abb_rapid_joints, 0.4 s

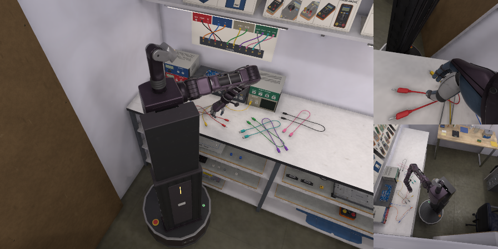R joints 44 96 -100 103 -45 38 53, 202 -386 884, 6 -7 -100, -3 100 -7, 31, tips 13 18 104, 17 61 105, 4 61 105, -11 61 102, -23 63 92. Torso joints 779. Base. Camera -822 146 2125, 62 -19 -76, -33 -94 -3
MoveAbsJ [43.6,96.1,-100.5,103.3,-45.4,38.4,53.2], vmax, fine, tool0;
g_MoveTo 30.6;
Set_thumb [12.8,17.6,104.1];
Set_index [17.4,60.9,105.2];
Set_middle [3.7,60.8,105.2];
Set_ring [-10.6,61.1,102.2];
Set_little [-22.9,62.6,92.1];
Set_torso [778.9];
Set_base [0.0,0.0,0.0];

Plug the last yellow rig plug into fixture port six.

MoveAbsJ [43.3,81.6,-97.7,82.2,-53.7,70.3,41.3], vmax, fine, tool0;
g_MoveTo 31.0;
Set_thumb [13.2,16.8,104.8];
Set_ring [-10.5,60.3,102.1];
Set_little [-22.8,62.8,92.1];
